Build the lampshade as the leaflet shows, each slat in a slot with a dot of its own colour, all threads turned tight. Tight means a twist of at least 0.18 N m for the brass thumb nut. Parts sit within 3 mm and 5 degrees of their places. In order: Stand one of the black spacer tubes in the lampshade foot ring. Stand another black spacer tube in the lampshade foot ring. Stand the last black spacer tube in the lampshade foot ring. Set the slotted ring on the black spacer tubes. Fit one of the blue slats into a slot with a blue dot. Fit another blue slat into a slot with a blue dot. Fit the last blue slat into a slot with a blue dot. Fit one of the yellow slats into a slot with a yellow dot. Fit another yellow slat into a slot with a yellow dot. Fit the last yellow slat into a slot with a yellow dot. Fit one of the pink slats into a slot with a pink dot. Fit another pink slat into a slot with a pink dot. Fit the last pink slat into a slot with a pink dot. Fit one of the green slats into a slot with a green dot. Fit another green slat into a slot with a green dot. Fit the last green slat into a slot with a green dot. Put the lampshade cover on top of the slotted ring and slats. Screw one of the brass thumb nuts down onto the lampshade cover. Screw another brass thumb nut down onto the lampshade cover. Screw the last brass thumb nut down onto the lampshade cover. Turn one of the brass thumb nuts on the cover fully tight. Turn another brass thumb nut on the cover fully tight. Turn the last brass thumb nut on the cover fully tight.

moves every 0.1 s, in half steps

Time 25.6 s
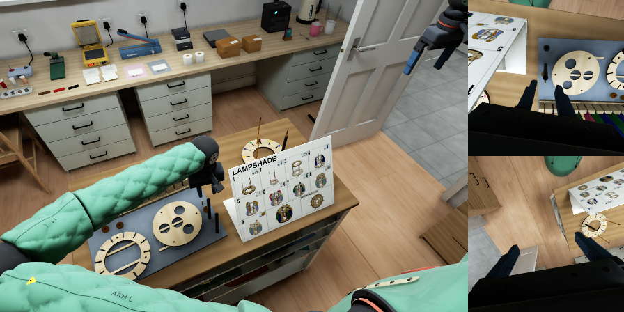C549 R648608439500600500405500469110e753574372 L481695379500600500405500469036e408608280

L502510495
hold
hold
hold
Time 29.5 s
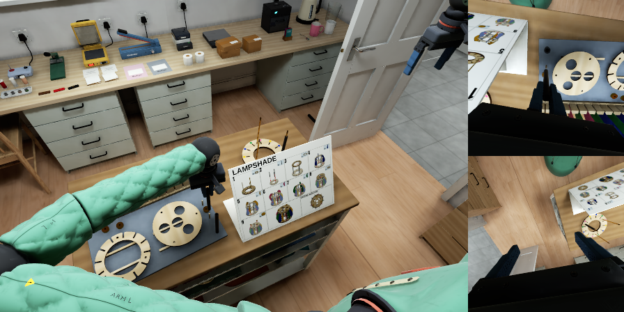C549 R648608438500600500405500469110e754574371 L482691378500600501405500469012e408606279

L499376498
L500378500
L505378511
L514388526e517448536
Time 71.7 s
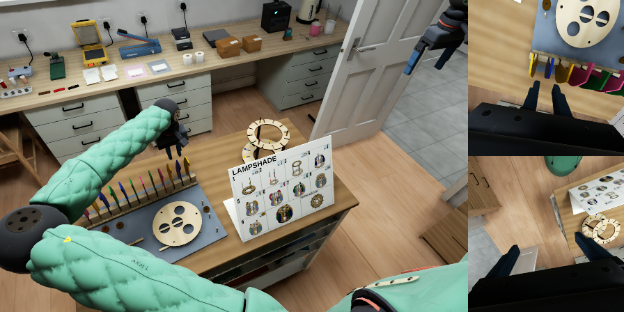C549 R648608439500600500405500469110e754574371 L448696421500600500412500452020e413613301

L500550496503500501490
L501554497e507520525
L501554497
L500540500
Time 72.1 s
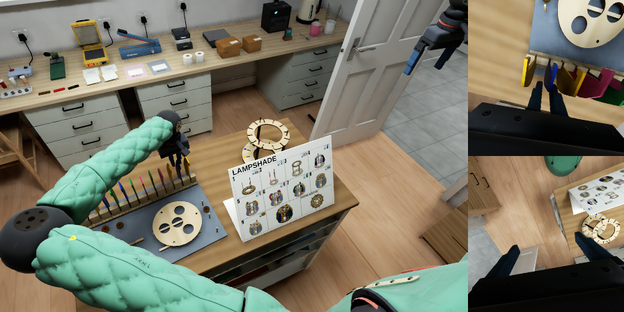C549 R648608439500600500405500469110e754574371 L448707420500600501412500452015e413617302

L501526497
L501510497
L501500497500500500497
hold
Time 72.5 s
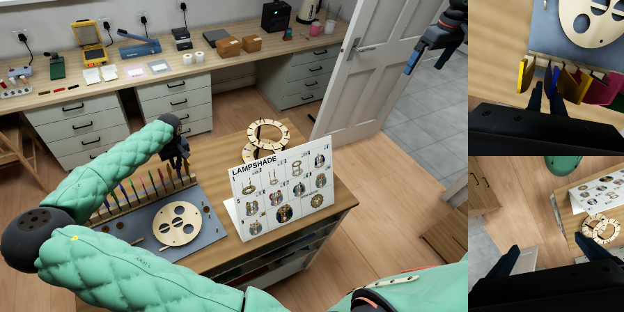C549 R648608438500600500405500469110e754574371 L448710420500600501413500452015e413619302

hold
L499498498500500500485
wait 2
L501498497
hold
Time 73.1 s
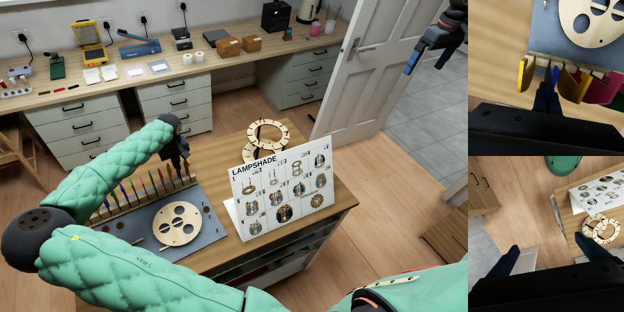C549 R648608439500600500405500469110e754574371 L448710421500600501413500452003e413619303

hold
L501474497
L501450497
L501422497e503472501
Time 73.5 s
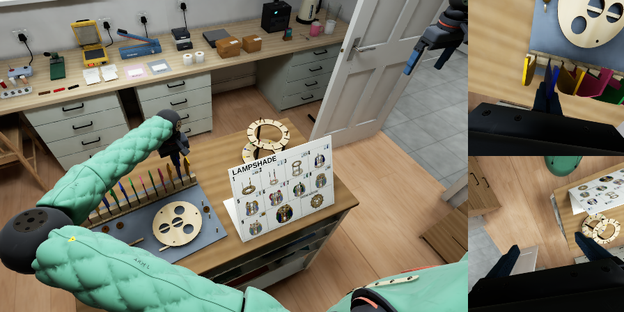C549 R648608439500600500405500469110e754574371 L448704420500600501413500452003e413617302

L500406496
L501384497
L501376497e504460500
L499370498e507456506
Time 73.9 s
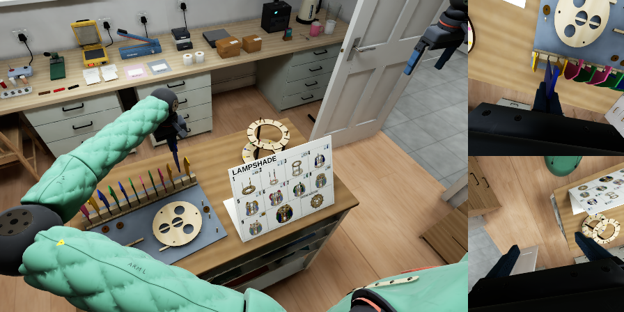C549 R648607438500600500405500469110e754574371 L448680420500600501412500452003e412610298

L503366503e510458511
L526384519500492500500e519460537
L554408541500482500500e532462569
L580448564498474501500e544468596
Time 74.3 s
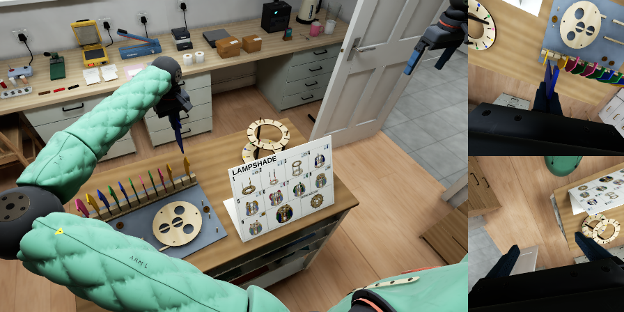C549 R648607438500600500405500469110e754574371 L455659426500600501417500445003e415601302

L597482581498470501500e554478612
L606502586500468500500e562486619
L605502584501468497500e564492616
L604500582501466497500e571496615
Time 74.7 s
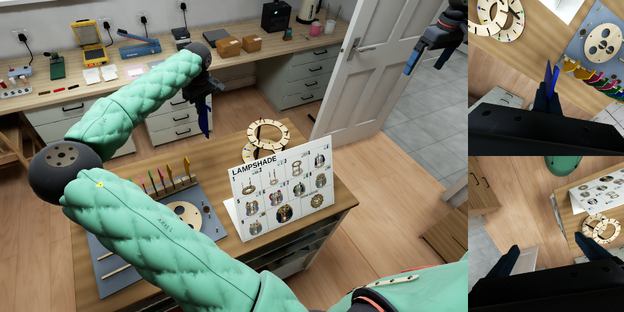C549 R648608439500600500405500469110e754574372 L476659444500600500431500427003e426596323

L600500579500466500500e576500612
L604502582500466500500e586502615
L602502583502468499500e591502612
L599510580502466499500e592510603
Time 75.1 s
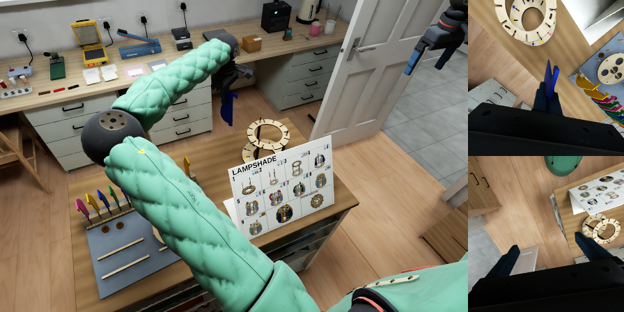C549 R648608439500600500405500469110e754574371 L498660462500600499451500413003e442594344

L592522576502466499500e592520599
L567556555502478499500e573538581
L538590531502490499500e545556554
L512616508e524568537
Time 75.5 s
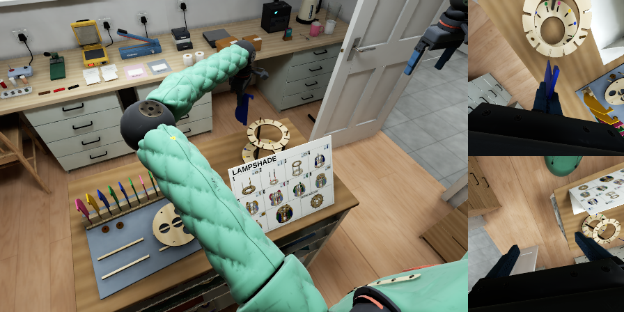C549 R648608439500600500405500469110e754573372 L511674472501600499464500407003e454599358

L499618498e514570526
L498614496e517568527
L500610496e519568527
L504586498
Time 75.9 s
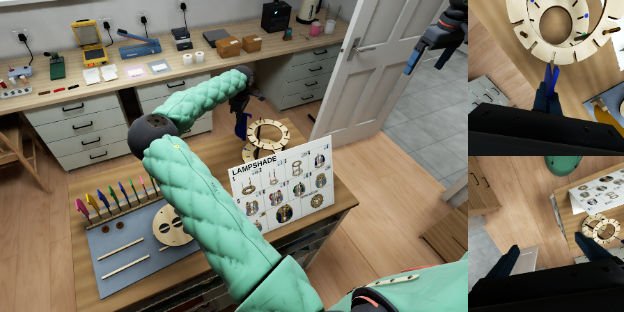C549 R648608438500600500405500469110e754573371 L511698472501600500464500407003e455611361

L505560496
L504540494
L502526495
L500512496
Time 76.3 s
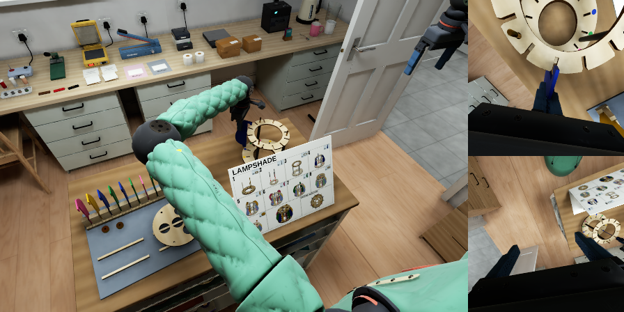C549 R648608439500600500405500469110e754574371 L512706472501600500464500407003e455617362

hold
hold
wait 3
L498496496
L497496495
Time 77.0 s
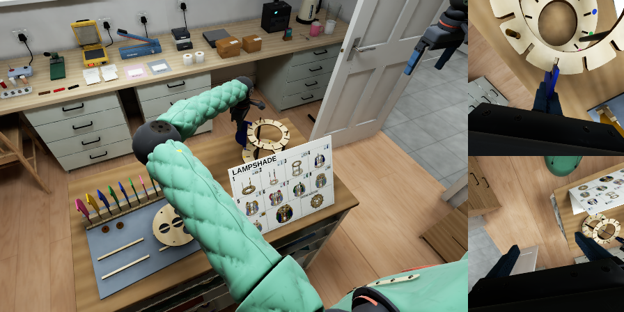C549 R648608439500600500405500469110e754574371 L512706472501600500464500407003e455617362

hold
hold
hold
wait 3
L500498496
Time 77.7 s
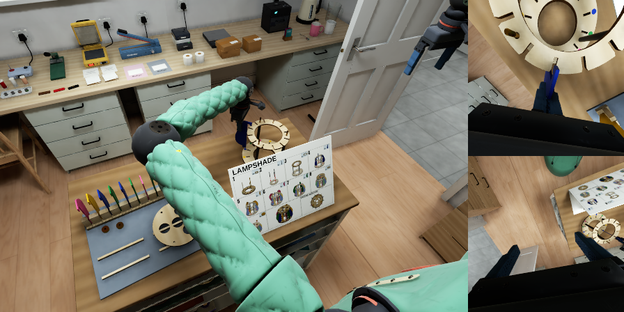C549 R648608439500600500405500469110e754574371 L512706472501600500464500407003e455617362

L504500494501498502500
L507502492
L514502491
L517502490
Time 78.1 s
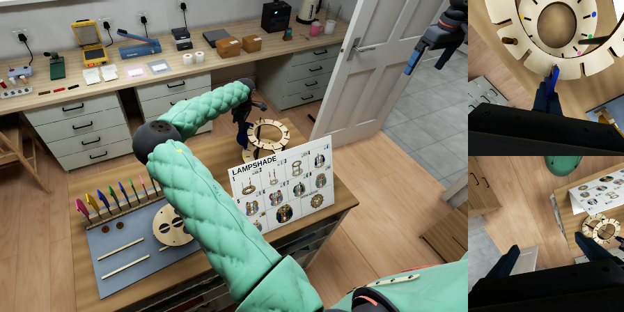C549 R648608439500600500405500469110e754574371 L514707471500600500464500407003e456617362

L521502488e522506519
L517504490e521506517
L512504492e517510514
L506506493e516518515
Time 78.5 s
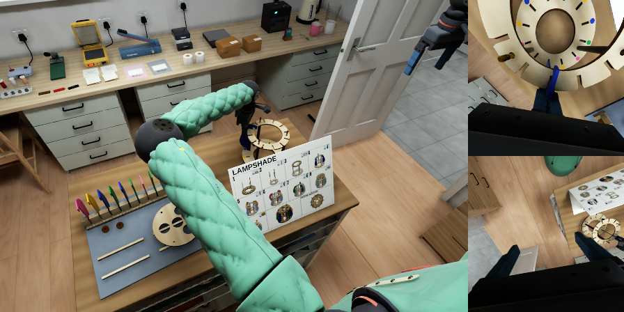C549 R648608439500600500405500469110e754574371 L517709469500600500464500407003e457616363

L500506496e516518515
L498506496e515518513
Le515514513
hold
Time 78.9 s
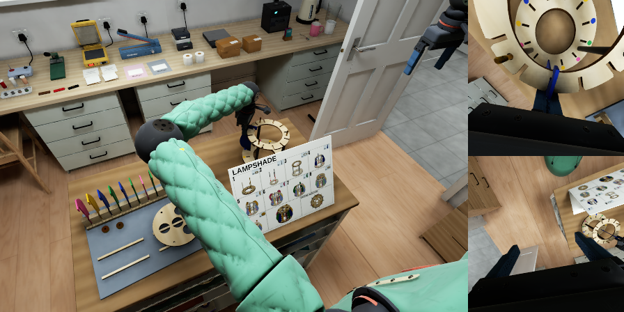C549 R648608439500600500405500469110e754573371 L517710469500600500464500407003e457617363

hold
L499500498
L499504498
L499506498
L498504496
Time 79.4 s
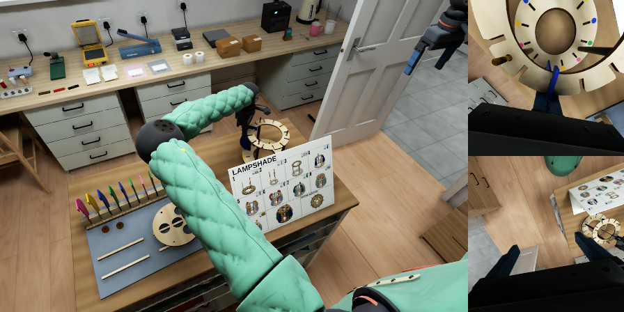C549 R648608439500600500405500469110e754573371 L517711469500600500464500407003e457617363

L498500496
hold
hold
L499498498500500500515
hold
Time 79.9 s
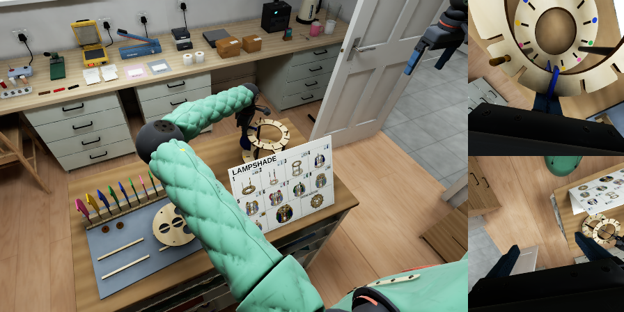C549 R648608439500600500405500469110e754573371 L517712469500600500464500407003e457618363

hold
hold
hold
hold
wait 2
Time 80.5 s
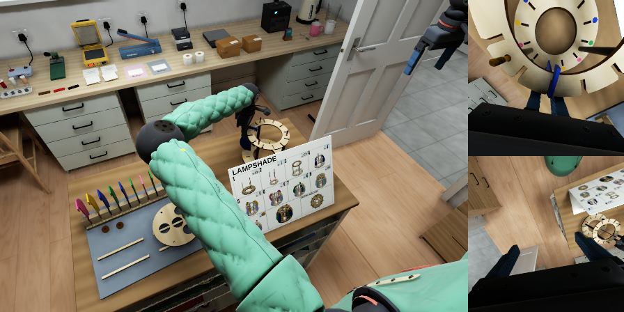C549 R648608439500600500405500469110e754573371 L517712469500600500464500407018e457618363

L498474496
L498446496
L498412496
L494394492e504460498
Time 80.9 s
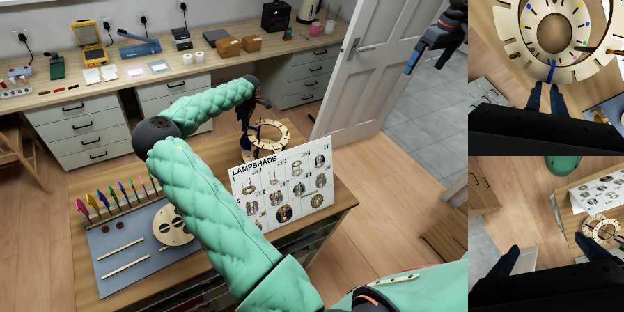C549 R648608439500600500405500469110e754573371 L517700469500600500464500407018e456614362

L473390479500504500500e488452484
L446406463500510500500
L415440445500514500500
L396472431500518500500e435498435
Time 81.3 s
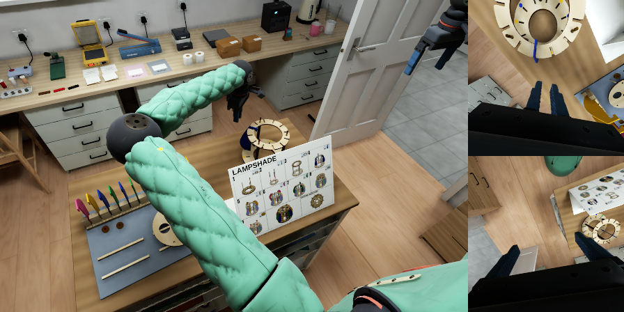C549 R648608438500600500405500469110e754573371 L505684461500600501458500409018e447604353

L383494424500520500500e432506428
L387498427500520500503e435510426
L384498426498520501500e439512425
L388498424498520501500e442514423
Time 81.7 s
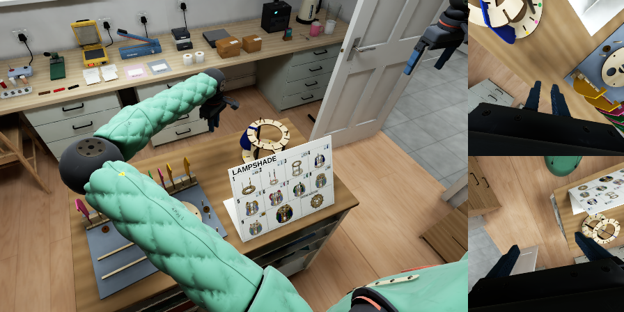C549 R648608438500600500405500469110e754573371 L481684446499600501445500417021e431604334

L388498424498520501500e446516421
L388498424500518500500e451516422
L388500424499518498500e457512421
L386498425499518498500
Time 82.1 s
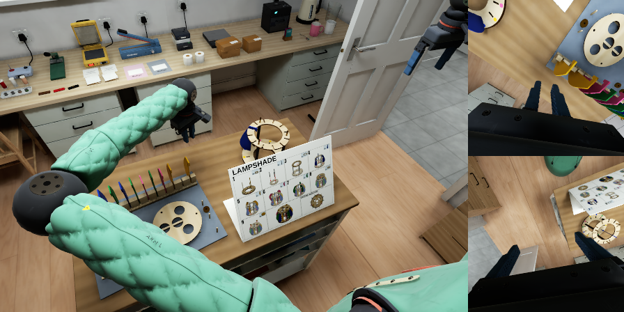C549 R648608438500600500405500469110e754574371 L458684431500600501434501425021e419606314

L385496428498520501500
L387498427498520501500e469514424
L386498425500520500500e473514427
L389496426500518500503e476514423
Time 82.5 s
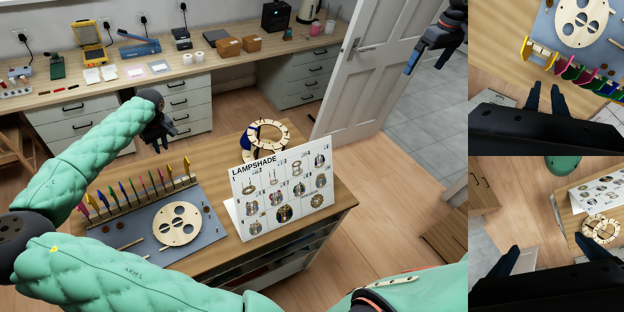C549 R648608438500600500405500469110e754574371 L435684416500600501424501435021e411608295

L388498424501520502500e479516426
L389498426499520503500
L389500428498520501500
L392504429500518500500
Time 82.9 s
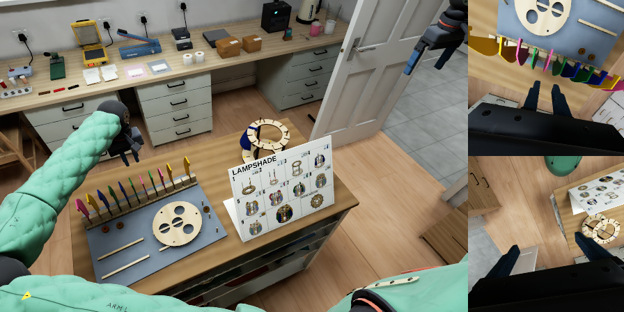C549 R648607438500600500405500469110e754574371 L412684402500600500416500446024e407612277

L413520441500514500500e493516461
L436532457500510500500e497510479
L468532479
L490524492499502503500
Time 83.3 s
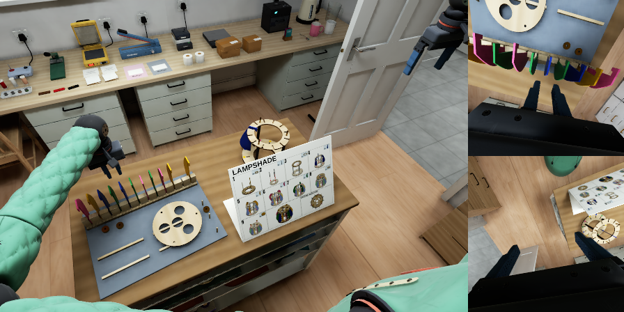C549 R647607438500600500405500469110e754574372 L400691394501600501412501452024e406615268

L504510498
hold
hold
hold
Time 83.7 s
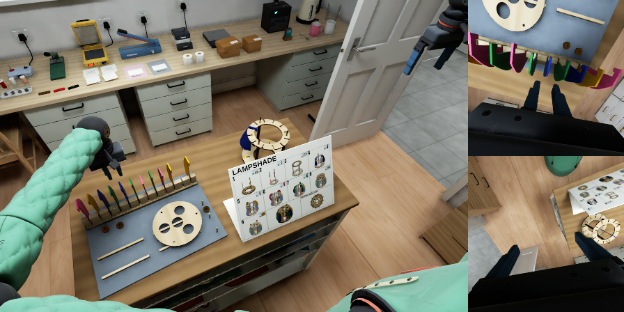C549 R647608438500600500405500469110e754574372 L400692394500600500412500452024e406616268

hold
hold
hold
L505496502
hold
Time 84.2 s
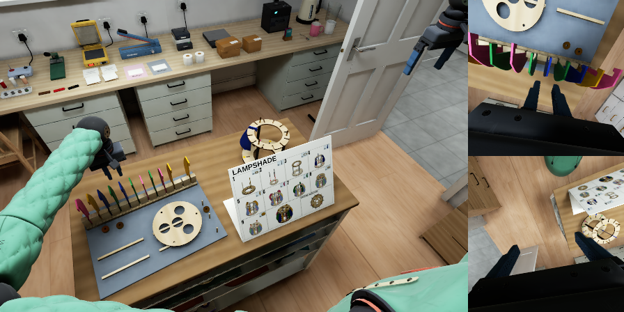C549 R647608438500600500405500469110e754574372 L400692394500600500412500452024e406616268

hold
hold
hold
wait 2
L503512497
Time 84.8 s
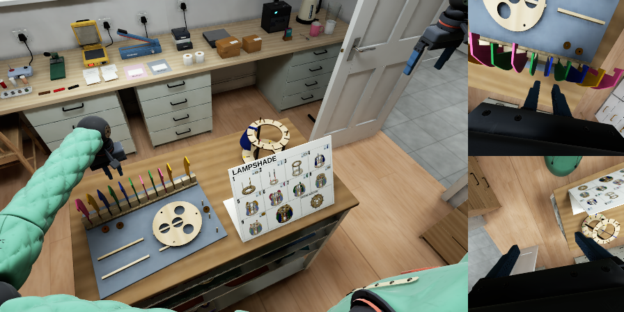C549 R647607438500600500405500469110e754574372 L400692394500600500412500452024e406616269

L503528497500500500496
L503542497
L504546498502500499491
L504554498
